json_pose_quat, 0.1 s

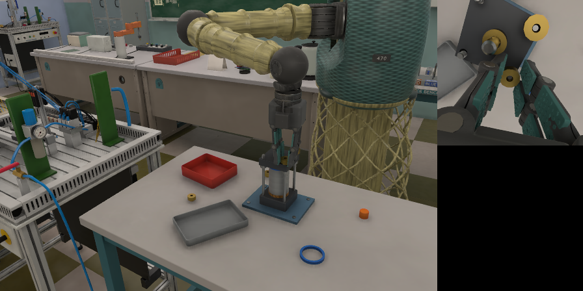R 753 -307 178, -1 0 -100, 24 97 -1, 22. Base. Camera 1600 -280 607, -88 -21 -43, -21 98 -5
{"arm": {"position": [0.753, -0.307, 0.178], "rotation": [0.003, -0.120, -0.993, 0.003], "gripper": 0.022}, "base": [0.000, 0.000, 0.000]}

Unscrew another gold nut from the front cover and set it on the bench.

{"arm": {"position": [0.754, -0.307, 0.180], "rotation": [0.004, 0.133, -0.991, -0.002], "gripper": 0.010}, "base": [0.000, 0.000, 0.001]}
